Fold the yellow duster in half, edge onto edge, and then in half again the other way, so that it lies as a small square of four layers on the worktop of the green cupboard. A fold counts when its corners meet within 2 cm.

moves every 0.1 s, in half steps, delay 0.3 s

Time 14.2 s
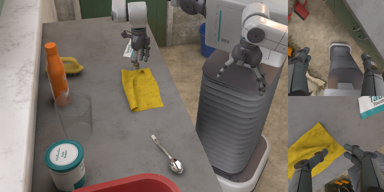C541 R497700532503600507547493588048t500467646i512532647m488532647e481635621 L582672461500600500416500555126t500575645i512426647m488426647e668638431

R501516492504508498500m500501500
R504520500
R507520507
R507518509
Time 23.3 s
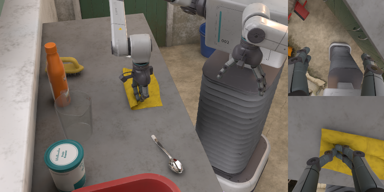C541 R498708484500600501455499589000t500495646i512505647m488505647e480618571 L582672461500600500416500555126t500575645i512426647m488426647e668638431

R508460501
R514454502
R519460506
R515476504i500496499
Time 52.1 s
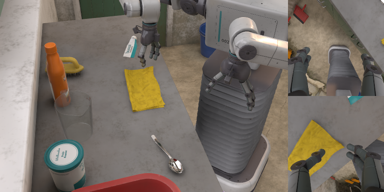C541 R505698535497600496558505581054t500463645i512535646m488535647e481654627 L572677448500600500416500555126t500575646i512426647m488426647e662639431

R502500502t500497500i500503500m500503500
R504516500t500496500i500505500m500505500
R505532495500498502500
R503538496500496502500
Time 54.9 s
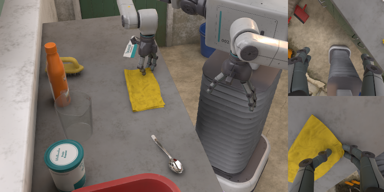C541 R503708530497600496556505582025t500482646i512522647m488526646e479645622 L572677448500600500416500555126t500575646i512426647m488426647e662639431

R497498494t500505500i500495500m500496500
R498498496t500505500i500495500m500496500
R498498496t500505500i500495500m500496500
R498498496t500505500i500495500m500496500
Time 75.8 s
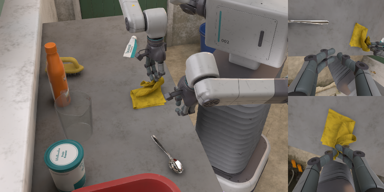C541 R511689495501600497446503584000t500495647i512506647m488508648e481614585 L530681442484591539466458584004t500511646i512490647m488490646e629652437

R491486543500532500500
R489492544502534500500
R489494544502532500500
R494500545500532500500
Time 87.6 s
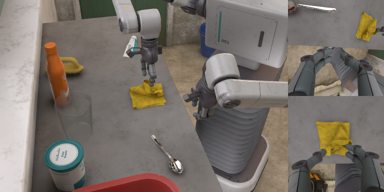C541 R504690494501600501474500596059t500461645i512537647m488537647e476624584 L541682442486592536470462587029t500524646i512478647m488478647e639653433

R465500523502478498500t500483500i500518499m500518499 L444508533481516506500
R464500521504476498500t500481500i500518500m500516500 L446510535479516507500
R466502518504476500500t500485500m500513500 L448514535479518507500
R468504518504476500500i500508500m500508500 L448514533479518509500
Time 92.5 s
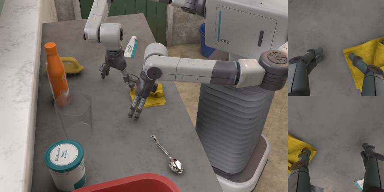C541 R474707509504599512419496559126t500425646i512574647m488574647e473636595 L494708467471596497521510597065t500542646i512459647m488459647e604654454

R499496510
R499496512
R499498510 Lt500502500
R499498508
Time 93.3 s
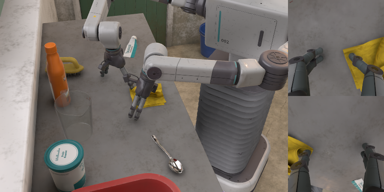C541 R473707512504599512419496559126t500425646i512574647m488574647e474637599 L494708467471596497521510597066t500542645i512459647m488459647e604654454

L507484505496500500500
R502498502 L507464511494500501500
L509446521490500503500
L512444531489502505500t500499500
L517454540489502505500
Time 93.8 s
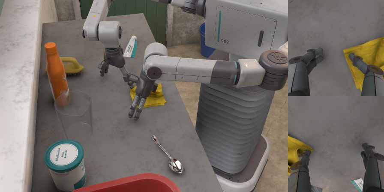C541 R473707512504599512419496559126t500425646i512574647m488574647e474637599 L494706468471596496521511597067t500543646i512459647m488459647e604652454

L518468550491500505500
L519478558491500505500
L518486560491500505500
L518490564491500505500
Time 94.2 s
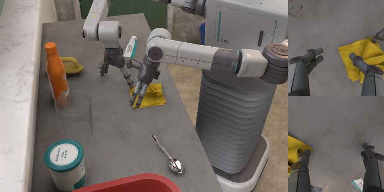C541 R473707513504599512419496559126t500424646i512574647m488574647e474637599 L496696475467594488521519596066t500543646i512459647m488459647e605645454

L518492564492500503500
L518492564492502503500
L518496560492502503500
L518504560494500503500
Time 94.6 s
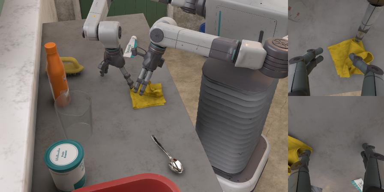C541 R473707513504599512419496559126t500424646i512574647m488574647e474637599 L499694488464592482520527594066t500543646i512459647m488459647e604641456

L515510559494500503500
L512528551494500501500
L510542535496500500500
L506544519
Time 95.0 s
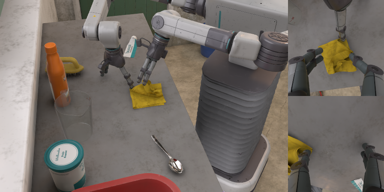C541 R473707513504599512419496559126t500424646i512574647m488574647e474637599 L502694501462590478520532593066t500543646i512459647m488459647e600638460

L503536506
L501520492
L498502480
L497492474
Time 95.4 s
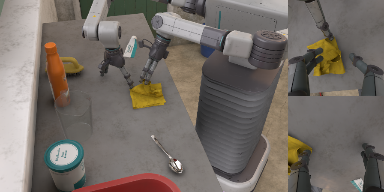C541 R473707513504599512419496559126t500424646i512574647m488574647e474637599 L503703507462589475520534592066t500543646i512459647m488459647e598641462

L497490474498500500500
L497486474
L497484474
L497482476502500500500
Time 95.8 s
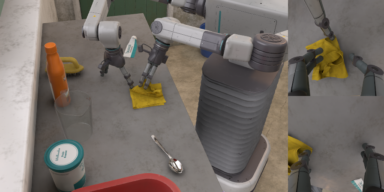C541 R473707513504599512419496559126t500424646i512574647m488574647e474637599 L502704503462589475520534592066t500543646i512459647m488459647e599642461

L495482476
L495482476502500500500
L497482476
L497484476502500500500
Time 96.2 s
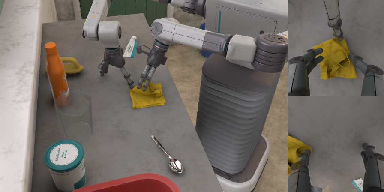C541 R473707513504599512419496559126t500424646i512574647m488574647e474637599 L501701497462589475520534592066t500543646i512459647m488459647e601641459

L497486476504500500500
L497488474504500500500
L497490472504500500500
L497492472504500500500
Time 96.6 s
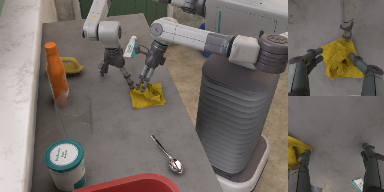C541 R473707513504599512419496559126t500424646i512574647m488574647e474637599 L499698492462590477520532592066t500543646i512459647m488459647e602641457

L497496476504500500500
L498496486
hold
hold
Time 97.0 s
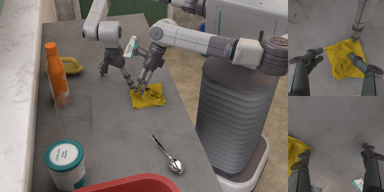C541 R473707513504599512419496559126t500424646i512574647m488574647e474637599 L498697486463591480520529593066t500543646i512459647m488459647e604642456

hold
L497494510
L490492519498500502500
L487498522
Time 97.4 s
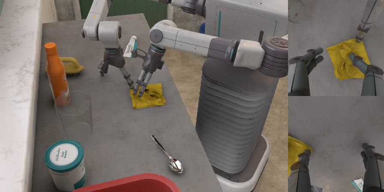C541 R473707513504599512419496559126t500424646i512574647m488574647e474637599 L498697485463591480520529594066t500543646i512459647m488459647e604642456

L486506518
L488516514498500500500
L491522507
L496524502496500500500
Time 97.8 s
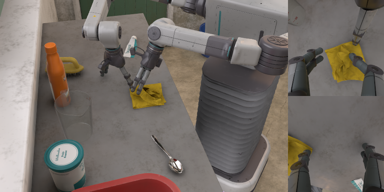C541 R473707513504599512419496559126t500424646i512574647m488574647e474637599 L495697489463590479520530593066t500543646i512459647m488459647e601642459

L502522498496500502500
L503512490
L501502480
Rt500501500 L501496474
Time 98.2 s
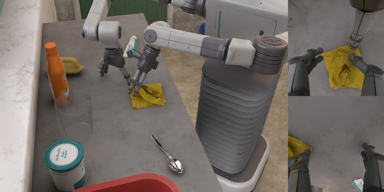C541 R473707513504599512419496559126t500424646i512574647m488574647e474637599 L493701490463590478520531593066t500543646i512459647m488459647e599644461

L501496472
L500496470502500498500
L502496471504500498500
L502496471504500500500
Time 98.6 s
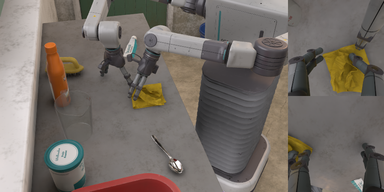C541 R473707513504599512419496559126t500425646i512574647m488574647e474637599 L492703485462590477520532593066t500543646i512459647m488459647e600645459

L501496472504500501500
L501496472504500500500
L502498471504500500500
L502498471504500500500
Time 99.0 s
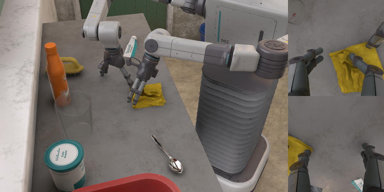C541 R473707513504599512419496559126t500425646i512574647m488574647e474637599 L492703479463590479520530593066t500543646i512459647m488459647e602646457

L502498469506500499500
L502500469506500499500
L502502471506500499500
L503502473506500499500
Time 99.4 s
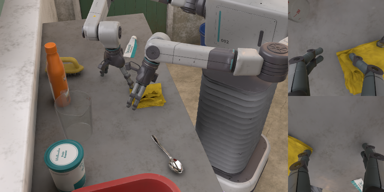C541 R473707513504599512419496559126t500425646i512574647m488574647e474637599 L492703473463591483520526594066t500543646i512459647m488459647e604648455

L503502475506500499500
L502500486504500500500
hold
hold
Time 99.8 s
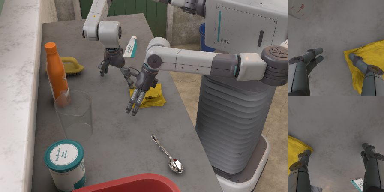C541 R473707513504599512419496559126t500425646i512574647m488574647e474637599 L492704467464592487521522595066t500543646i512459647m488459647e605650453

Rt500499500 Lt500499500
hold
L502500500
Rt500501500 L502502502
L507486505
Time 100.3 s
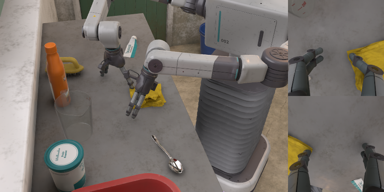C541 R473707513504599512419496559126t500424645i512574647m488574647e474637599 L492704466464593488521520596066t500542646i512459647m488459647e605650453

L513466510498498500500
L524456517498494500500
L534460528496490499500
L542466533494488499500
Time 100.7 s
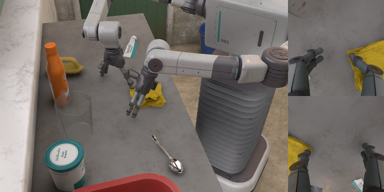C541 R473707513504599512419496559126t500425645i512574647m488574647e474637599 L492702466464593487520521596066t500542646i512459647m488459647e605649453

L545474537494488499500
L545482537494488499500
L545486539494488499500
L545492541494488499500
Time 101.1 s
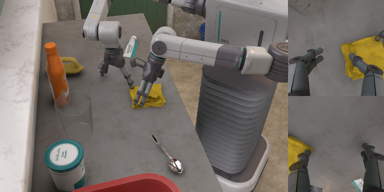C541 R473707513504599512419496559126t500425645i512574647m488574647e474637599 L500695473466592481513524596066t500542646i512459647m488459647e608642451

L543498541496488499500
L535504540496490499500
L525508535498494498500
L515506522498496498500
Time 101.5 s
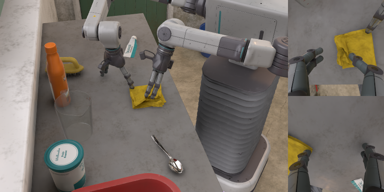C541 R473707513504599512419496559126t500425645i512574647m488574647e474637599 L509694481469591474504528596066t500542646i512459647m488459647e610638451

hold
L504498500500500500500
hold
L504496498
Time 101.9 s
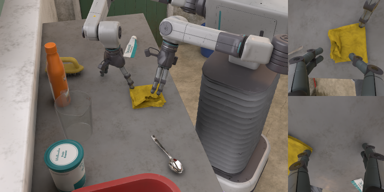C541 R473707513504599512419496559126t500425645i512574647m488574647e474637599 L512696486470591471501530595066t500542646i512459647m488459647e609637452

L510496487502496500500
R504494500 L519496475504490500500
R510484499 L525498471508482499500
R518470498e499500492 L529502470510474499500
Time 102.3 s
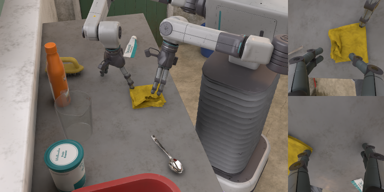C541 R473707513504599512419496559126t500425645i512574647m488574647e474637599 L512696485470591472501530595066t500542646i512459647m488459647e609637452

R530468496 L527506476512472499500
R539474493 L528508480512470499500
R545482492 L524510485510470501500
R547486490 L524512485510470501500
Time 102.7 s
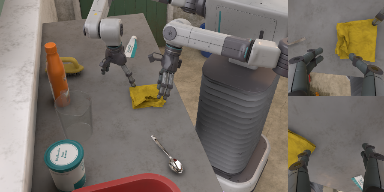C541 R476703512504599512419496559126t500425645i512574647m488574647e474637599 L518697478476594474484523596066t500542646i512459647m488459647e614639448

R547492492 L523518489512472501500
R549498492 L523522491512472502500
R549504492 L521528493510474503500
R547508492 L517530494508480503500
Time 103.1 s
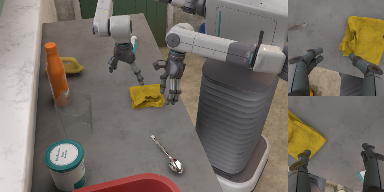C541 R485700510503599512419496559126t500425645i512574647m488574647e474635596 L523700475481596477464515592066t500542646i512459647m488459647e617642445

R541516493 L512528497504488501500
R533522494 L506520499502494500500
R522520497e496512484 L502510502
R512516501e497510490
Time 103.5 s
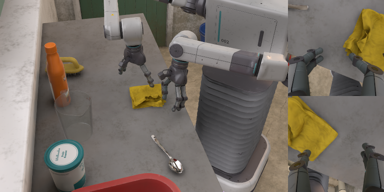C541 R495703508503599512419496559126t500425645i512574647m488574647e474633593 L526707474483596480450509586066t500542646i512459647m488459647e620646443

Lt500501500
hold
R502498500 Lt500502500
hold
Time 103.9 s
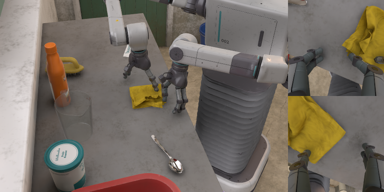C541 R497706508504599512419496559126t500425645i512574647m488574647e473634591 L526708474483597481449508586065t500541645i512459647m488459647e619646443

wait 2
L504500501498500500500
hold
R504498503 Lt500502501
R505498505
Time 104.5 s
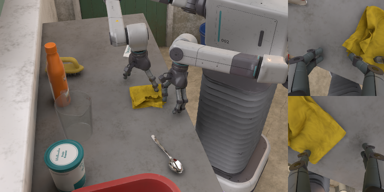C541 R497707508504599512419496559126t500425645i512574647m488574647e473634591 L526708474483597481449508586065t500542645i512459647m488459647e620646443

R503498510
R503496512
R503496512 Lt500502500
R503496512
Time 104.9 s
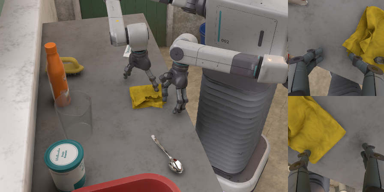C541 R498707509504599512419496559126t500425645i512574647m488574647e473635592 L526708474482597481449508586065t500542646i512459647m488459647e620646442

R503498512
R503498510
R503496508 Lt500503500
hold
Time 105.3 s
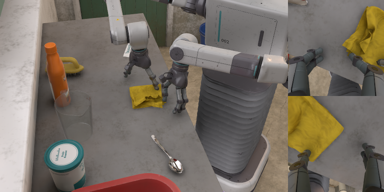C541 R498707511504599512419496559126t500425645i512574647m488574647e473635595 L526708474482597481449508586066t500542646i512459647m488459647e620646442

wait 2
R502496504 Lt500501500
R503494506
R501494508
R503496510
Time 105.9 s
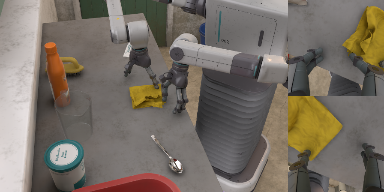C541 R498707512504599512419496559126t500425645i512574647m488574647e473635595 L526708474483597481449508586067t500543645i512459647m488459647e620646442

R503498512
R503496512
R504496514 Lt500501500
R504496514
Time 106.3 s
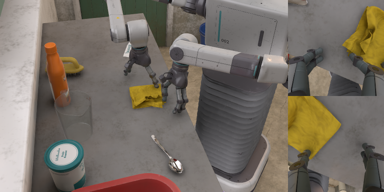C541 R498706514504599512419496559126t500425645i512574647m488574647e474636598 L526708474483597481449508586066t500543645i512459647m488459647e620646442

R503498512 Lt500500501
R503498512
R503498510 L502500500
R503496508
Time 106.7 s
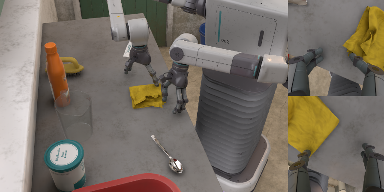C541 R498706516504599512419496559126t500425645i512574647m488574647e474637600 L526708474483597481449508586066t500543645i512459647m488459647e620646442

R503496506
hold
R502498502
hold
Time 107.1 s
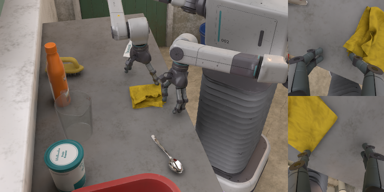C541 R498706518504599512419496559126t500425645i512574647m488574647e474638602 L526708474482597481449508586066t500542646i512459647m488459647e620646442

hold
Lt500500499
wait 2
R496484499
R485472496
R469470494 Lt500500501
R457478491 L502498502
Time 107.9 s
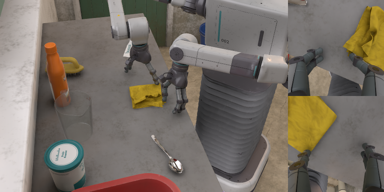C541 R498706518504599512419496559126t500425645i512574647m488574647e474638602 L526708474483597481449508586066t500542645i512459647m488459647e620646442

R450486488e497506492 L500482504498496496500
R448492488e497506490 L499466508497492492500
R448500488 L492458515495492493500
R450504488 L484458520495494493500
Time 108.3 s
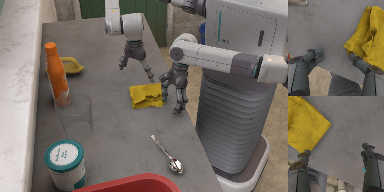C541 R490701517504599512419496559126t500425645i512574647m488574647e474637602 L526707474483597481449508585066t500542646i512459647m488459647e619646443

R456512489 L479468527493498495500
R461518491 L471476530493500495500
R473520495 L466488532494500497500
R488518498 L466496532494500497500
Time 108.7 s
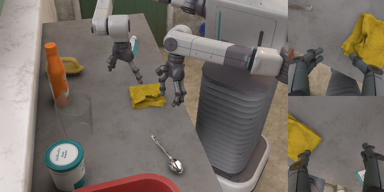C541 R480702514504599512419496559126t500425645i512574647m488574647e474637601 L524701477489597477445513582066t500542646i512459647m488459647e614642447

R498508498 L468506532492500497500
L473514530494500497500
R504498501 L484524518
L497530504
